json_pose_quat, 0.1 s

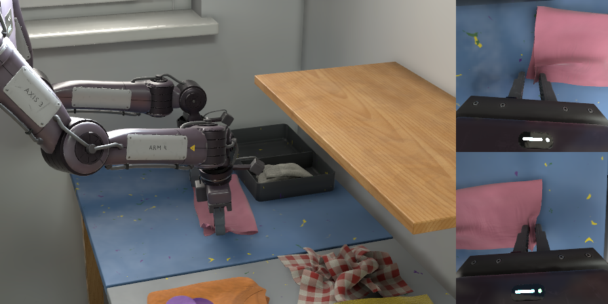R 519 29 14, 7 7 -100, -4 -100 -7, 12. L 494 263 14, 4 -6 -100, 0 -100 6, 26. Base. Camera 300 -1371 845, 15 90 -42, 99 -16 1
{"right": {"position": [0.519, 0.029, 0.014], "rotation": [0.034, -0.999, 0.020, -0.035], "gripper": 0.012}, "left": {"position": [0.494, 0.263, 0.014], "rotation": [0.030, 0.999, -0.001, 0.018], "gripper": 0.026}, "base": [0.000, 0.000, 0.000]}

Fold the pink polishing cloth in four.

{"right": {"position": [0.519, 0.037, 0.009], "rotation": [0.041, -0.998, 0.021, -0.036], "gripper": 0.000}, "left": {"position": [0.494, 0.253, 0.009], "rotation": [0.034, 0.999, 0.000, 0.012], "gripper": 0.000}}
